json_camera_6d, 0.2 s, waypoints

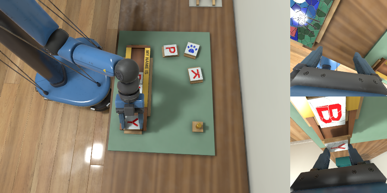R -47 101 811, 4 81 59, 100 -1 -4, 55. L -32 -504 964, 16 34 93, 30 88 -37, 94. Base. Camera 1733, -5 -31 -95
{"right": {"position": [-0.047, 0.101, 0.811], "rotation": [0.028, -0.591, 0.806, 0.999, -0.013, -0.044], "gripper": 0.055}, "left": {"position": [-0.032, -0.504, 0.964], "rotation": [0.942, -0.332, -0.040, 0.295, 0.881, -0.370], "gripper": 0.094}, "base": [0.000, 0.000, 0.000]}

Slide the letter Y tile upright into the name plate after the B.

{"right": {"position": [-0.048, 0.109, 0.818], "rotation": [0.063, -0.591, 0.804, 0.998, 0.029, -0.057], "gripper": 0.045}, "left": {"position": [-0.032, -0.504, 0.964], "rotation": [0.942, -0.333, -0.040, 0.295, 0.881, -0.370], "gripper": 0.094}, "base": [0.000, 0.000, 0.000]}
